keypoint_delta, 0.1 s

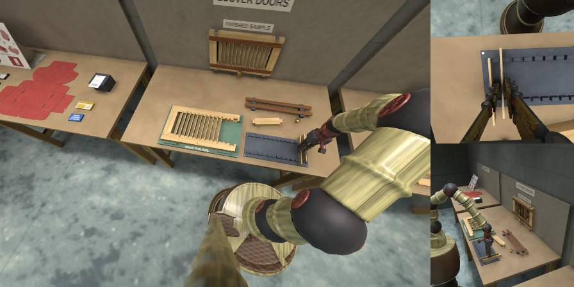R 521 799 320, 0 100 0, -98 0 18, 16. Base. Head 11 66. Camera 847, 0 91 41, 100 0 0

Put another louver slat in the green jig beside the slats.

R500507500484500503516500497 B500500500
